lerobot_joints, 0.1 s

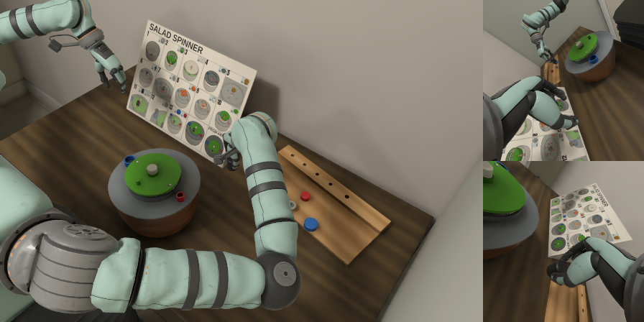R joints 54 55 -36 105 101 -81 15, 513 -156 155, 1 0 -100, 53 85 0, 12, tips 13 23 104, 14 57 105, 6 38 53. L joints 61 72 -40 106 134 -85 -11, 465 206 226, 0 0 -100, -17 99 0, 24, tips 13 -14 104, 13 -64 105, 6 -36 62. Torso joints 242. Base. Camera -8 -572 878, 54 40 -74, 62 -78 3
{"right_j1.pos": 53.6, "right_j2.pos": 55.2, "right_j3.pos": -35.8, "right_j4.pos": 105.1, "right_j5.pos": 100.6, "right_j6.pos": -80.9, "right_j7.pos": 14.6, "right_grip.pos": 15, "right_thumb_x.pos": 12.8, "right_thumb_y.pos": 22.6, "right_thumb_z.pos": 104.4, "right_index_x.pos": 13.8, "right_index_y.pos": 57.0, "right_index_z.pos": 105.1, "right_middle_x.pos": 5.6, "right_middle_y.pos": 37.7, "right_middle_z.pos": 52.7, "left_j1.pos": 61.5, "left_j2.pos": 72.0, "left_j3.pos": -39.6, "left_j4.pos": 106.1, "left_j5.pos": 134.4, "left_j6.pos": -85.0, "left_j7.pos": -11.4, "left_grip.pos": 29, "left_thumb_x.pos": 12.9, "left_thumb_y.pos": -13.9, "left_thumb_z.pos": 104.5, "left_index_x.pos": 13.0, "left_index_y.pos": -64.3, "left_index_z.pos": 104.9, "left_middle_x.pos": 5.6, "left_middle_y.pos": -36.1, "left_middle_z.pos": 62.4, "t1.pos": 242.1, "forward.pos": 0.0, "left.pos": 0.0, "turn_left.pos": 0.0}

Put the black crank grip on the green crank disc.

{"right_j1.pos": 55.9, "right_j2.pos": 55.8, "right_j3.pos": -35.5, "right_j4.pos": 111.3, "right_j5.pos": 108.4, "right_j6.pos": -85.4, "right_j7.pos": 13.7, "right_grip.pos": 0, "right_thumb_x.pos": 13.9, "right_thumb_y.pos": 33.4, "right_thumb_z.pos": 101.8, "right_index_x.pos": 14.8, "right_index_y.pos": 47.0, "right_index_z.pos": 102.4, "right_middle_x.pos": 5.5, "right_middle_y.pos": 37.2, "right_middle_z.pos": 53.4, "left_j1.pos": 61.6, "left_j2.pos": 72.0, "left_j3.pos": -39.5, "left_j4.pos": 106.1, "left_j5.pos": 134.5, "left_j6.pos": -85.0, "left_j7.pos": -11.3, "left_grip.pos": 30, "left_thumb_x.pos": 12.7, "left_thumb_y.pos": -13.1, "left_thumb_z.pos": 104.7, "left_index_x.pos": 13.0, "left_index_y.pos": -64.9, "left_index_z.pos": 104.9, "left_middle_x.pos": 5.6, "left_middle_y.pos": -36.2, "left_middle_z.pos": 62.5, "t1.pos": 241.2, "forward.pos": 0.0, "left.pos": 0.1, "turn_left.pos": 0.0}
